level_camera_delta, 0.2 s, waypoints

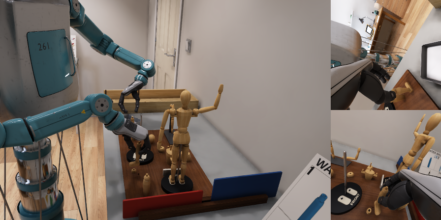R -67 436 729, 4 95 31, 99 0 -12, 11, tips 16 34 124, 24 62 125, 6 59 125. L -135 429 1068, 17 87 -45, 93 0 36, 34, tips 15 -22 124, 24 -71 125, 6 -71 125. Base. Camera 1333, 2 36 93, 100 -6 0

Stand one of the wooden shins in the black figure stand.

R501495516501481500489t501511497i499493498m500496498 L500500500500500500501t500500500i500500500m501500500 B500500500
